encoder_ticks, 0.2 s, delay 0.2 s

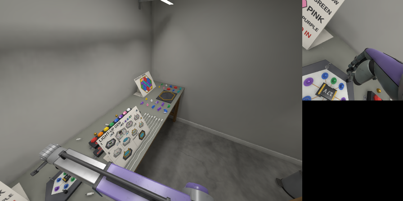R joints -59 89 207 -5 -52 8, 464 687 998, 0 0 -100, 61 79 0, 7, tips 15 37 121, 23 60 122, 6 58 122, -8 28 65, -17 31 56. Torso joints 706. Base. Camera 42 155 1703, 80 -17 -57, -21 -98 0
1381,3066,207,1994,1451,2137,7,15,37,121,23,60,122,6,58,122,-8,28,65,-17,31,56,706,0,0,2048

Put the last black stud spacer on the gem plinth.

1316,3042,222,1926,1461,2259,0,16,45,118,22,54,120,6,53,120,-8,28,64,-16,31,57,706,0,0,2048
